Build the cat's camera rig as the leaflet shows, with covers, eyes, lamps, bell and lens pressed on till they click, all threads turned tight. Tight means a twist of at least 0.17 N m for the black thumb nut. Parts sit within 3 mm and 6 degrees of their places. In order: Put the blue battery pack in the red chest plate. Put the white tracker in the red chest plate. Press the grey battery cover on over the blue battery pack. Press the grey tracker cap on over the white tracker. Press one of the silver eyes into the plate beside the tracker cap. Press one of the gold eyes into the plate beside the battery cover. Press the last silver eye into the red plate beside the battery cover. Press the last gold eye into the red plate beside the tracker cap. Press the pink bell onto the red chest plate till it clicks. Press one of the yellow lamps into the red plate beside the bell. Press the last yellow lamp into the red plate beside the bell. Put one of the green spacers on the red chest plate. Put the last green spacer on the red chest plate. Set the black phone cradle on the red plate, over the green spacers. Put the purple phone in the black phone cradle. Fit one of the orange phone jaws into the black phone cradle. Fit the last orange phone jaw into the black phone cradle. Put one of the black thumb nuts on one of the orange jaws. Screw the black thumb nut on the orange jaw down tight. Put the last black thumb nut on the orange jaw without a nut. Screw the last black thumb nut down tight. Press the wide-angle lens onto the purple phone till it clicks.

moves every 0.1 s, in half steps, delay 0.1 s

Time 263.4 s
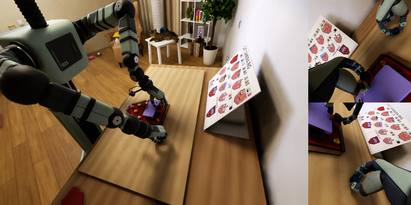C541 R490638343500600501594500535016t514525604i521554605m505554605r492534552e422537321 L492627390499600499403499524030t512481604i520439606m505439605r492466554e464525440

Rt503529487i497483493m500485493r500500498 L496500500501428498500
R499498504t502527488i500484494m502487494r500500498 L496500500500458500500
Rt501526489m503489495r500500498
Rt500524490i499486495r500501498
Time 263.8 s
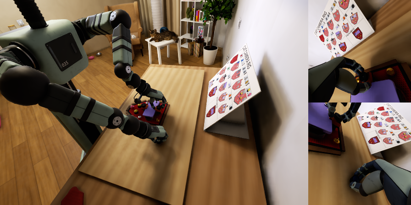C541 R490638343500600501594500535016t514524604i520554605m504553604r492534550e422537321 L492628389500600499402500479030t512481604i520439606m505439605r492466555e459532428

Rt500522492i498487496m500490496r500501498
Rt501520493i497489496m499490496 Lt500499500i500502500m500501500
Rt501519494i498490497r500501499 L499498502t500495500i500506500m500505500
Rt501518494m500491496 Lt500492500i500509500m500508500
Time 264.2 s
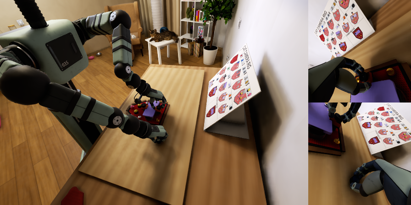C541 R490638344500600501594500535017t512524604i520553605m505554605r492535548e422537321 L492628389500600499402499479028t512481604i520440606m505440605r492466555e459532427

Lt500490500i500506500m500510500
Rt502520493 Lt500499500i500501500m500505500
Rt502522492i498488496m500489496 Lt501489496i499507497m500505497r500500499
Rt503524491m500489495 Lt503475490i498514495m500511494r500500497
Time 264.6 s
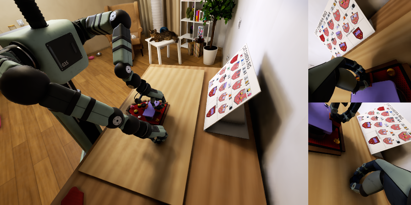C541 R490638344500600501594500535017t512523604i520553605m505554605r492536547e422537321 L492627389500600499402500479020t512477605i520445606m505446606r492466555e459532428

Ri498487495m500488495 Lt503474489i498514495m500512494
L497498503500502500500t503474489i498514495m499513494
L497498503500522500500r500500498
Ri497488496m499489495 L499498504500550500500t502474489i497514495r500500498
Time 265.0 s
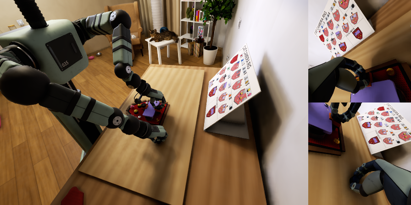C541 R490638343500600501594500535017t512523604i521552605m506554605r492536547e422537321 L492628389500600499402499482016t513475604i521447605m505446605r492466553e459532428

L500498504500578500500t502473489i497515495m500514494r500500498
Rt503522492i497489496 L500498504500596500500t503470486i497517494m500515493r500500498
L500498504500604500500t503467483i497519493m500517492r500500498e530478587
L500498504500606500500t504466482m500517491r500500498
